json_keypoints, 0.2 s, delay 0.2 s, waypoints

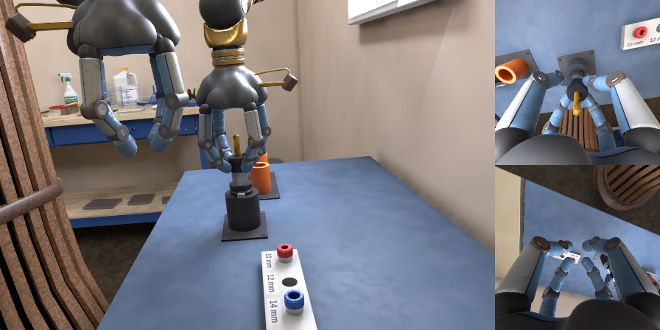R 513 -190 242, 0 0 -100, 13 99 0, 32, tips 0 -26 179, 26 0 179, 0 26 179, -26 0 178. L 556 46 140, 0 0 -100, 78 -62 0, 35, tips 0 27 178, 28 0 178, 0 -27 178, -27 0 178. Camera 795 -589 330, -31 91 -28, 95 30 -9
{"right": {"points": [512.8, -190.2, 362.3, 509.5, -216.1, 242.3, 516.1, -164.2, 242.3], "thumb": [0.0, -26.0, 178.7], "index": [26.2, 0.1, 178.9], "middle": [-0.2, 25.9, 178.8], "ring": [-26.4, -0.2, 178.5]}, "left": {"points": [556.1, 46.5, 260.4, 577.6, 29.2, 140.4, 534.7, 63.5, 140.4], "thumb": [0.0, 27.3, 178.4], "index": [28.0, 0.5, 177.6], "middle": [-0.2, -27.2, 178.4], "ring": [-26.7, 0.4, 177.9]}}

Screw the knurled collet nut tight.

{"right": {"points": [513.1, -189.9, 362.8, 509.5, -216.7, 242.9, 516.2, -163.5, 242.7], "index": [26.6, 0.1, 178.6], "middle": [-0.2, 26.2, 178.9], "ring": [-26.5, -0.2, 178.5]}, "left": {"points": [555.8, 47.8, 261.4, 564.8, 29.8, 141.4, 546.7, 66.1, 141.5], "thumb": [0.0, 7.7, 167.3], "index": [2.8, 2.4, 163.6], "middle": [0.0, 0.5, 162.6], "ring": [0.1, -1.3, 162.1]}}
